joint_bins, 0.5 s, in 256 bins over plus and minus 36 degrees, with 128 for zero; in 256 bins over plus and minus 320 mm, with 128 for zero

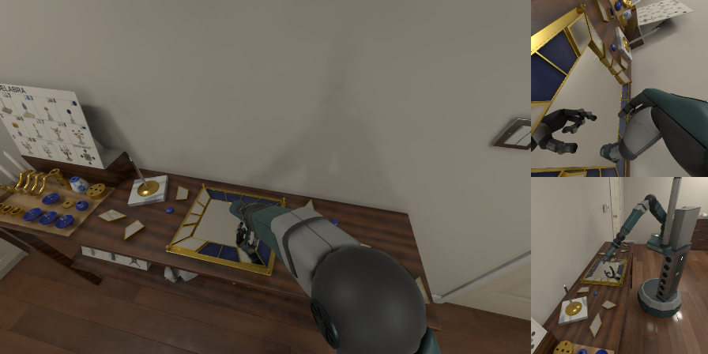R joints -82 39 98 -2 -35, 163 645 859, 37 16 -91, -32 95 4, 39, tips 15 10 124, 15 84 125, 7 43 74. Torso joints 561. Base. Head 57 46. Camera -16 241 1514, 38 59 -72, 84 -54 0

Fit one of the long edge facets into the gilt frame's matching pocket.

163 102 173 116 168 104 128 128 128 128 128 128 128 128 128 128 128 128 128 128 128
